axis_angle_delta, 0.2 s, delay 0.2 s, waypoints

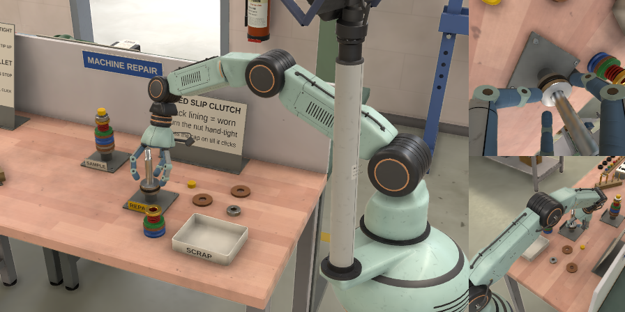R 529 382 71, -23 32 -92, -56 73 39, 54, tips 0 -15 132, 39 22 147, -39 23 146. Base. Camera -838 962 1000, 73 -46 -50, -52 -85 1

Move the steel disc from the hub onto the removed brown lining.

position: -0.4 0.5 -1.0; rotation: 0.12 -0.98 -0.18 0.2; gripper: 5.4; thumb: 0.0 0.0 0.1; index: 0.0 0.0 0.0; middle: 0.0 0.0 0.0
base: 0.0 0.0 0.0
